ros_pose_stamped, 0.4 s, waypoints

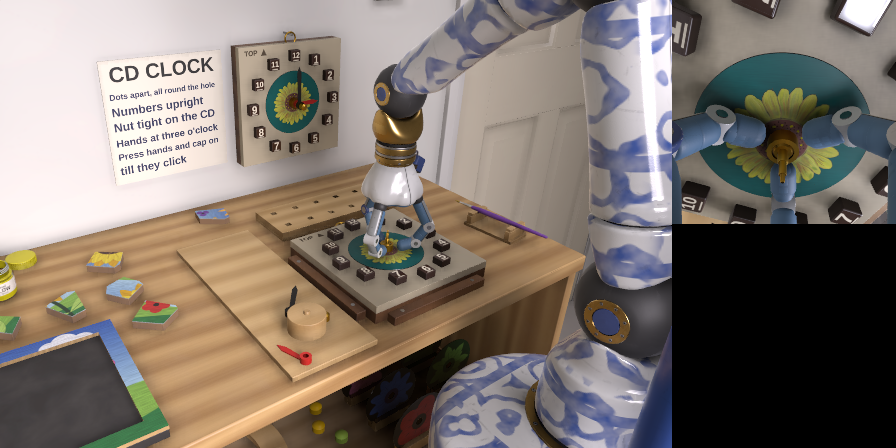R 429 17 32, 0 1 -100, -99 10 0, 28, tips 0 -22 133, 19 11 132, -19 11 132. Base. Camera -166 559 489, 71 -53 -46, -58 -81 3
pose: {position: {x: 0.4293, y: 0.0169, z: 0.0321}, orientation: {x: -0.670, y: 0.743, z: 0.004, w: 0.002}}
gripper: {position: 0.0280}
thumb: {thumb_x: 0.0000, thumb_y: -0.0221, thumb_z: 0.1326}
index: {index_x: 0.0187, index_y: 0.0112, index_z: 0.1324}
middle: {middle_x: -0.0194, middle_y: 0.0106, middle_z: 0.1324}
base: {forward: 0.0000, left: 0.0000, turn_left: 0.000}

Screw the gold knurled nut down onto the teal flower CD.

pose: {position: {x: 0.4284, y: 0.0164, z: 0.0307}, orientation: {x: -0.764, y: 0.645, z: 0.004, w: -0.001}}
thumb: {thumb_x: 0.0000, thumb_y: -0.0223, thumb_z: 0.1327}
index: {index_x: 0.0188, index_y: 0.0105, index_z: 0.1323}
middle: {middle_x: -0.0190, middle_y: 0.0110, middle_z: 0.1324}
base: {forward: 0.0000, left: 0.0001, turn_left: 0.000}
